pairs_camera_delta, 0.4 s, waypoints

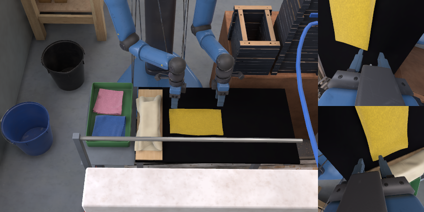R 76 -18 1774, -2 71 71, -13 70 -70, 45. L 289 -29 1781, -1 74 68, -3 -68 74, 46. Base. Camera 1542, 1 -53 -85

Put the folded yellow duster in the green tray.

R: position x=+19 y=+6 z=-15 rotation rx=+1.8 ry=+10.5 rz=+10.8 | L: position x=+14 y=-13 z=-6 rotation rx=-0.2 ry=-2.0 rz=-3.6 grip=+3 | base forward=+0 left=+0 turn_left=+0.0
